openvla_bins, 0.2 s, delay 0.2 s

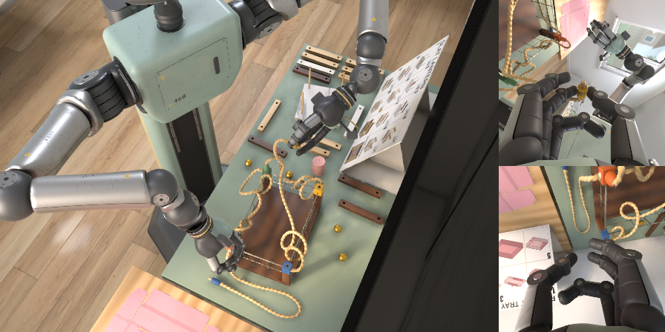R -34 225 1278, 47 59 66, 50 -79 35, 15, tips 0 -16 145, 23 19 147, 0 16 146, -23 -21 97. L 113 -60 1335, -74 67 6, -22 -16 -96, 11, tips 0 15 146, 23 -25 146, 0 -13 147, -23 22 97. Base. Camera 1442, -6 -52 -85

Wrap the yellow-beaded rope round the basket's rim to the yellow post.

128 128 128 128 128 128 31 128 128 128 128 128 128 128 128 128 128 128 128 137 126 128 128 126 122 0 128 128 128 128 128 128 128 128 128 128 128 128 128 128 128
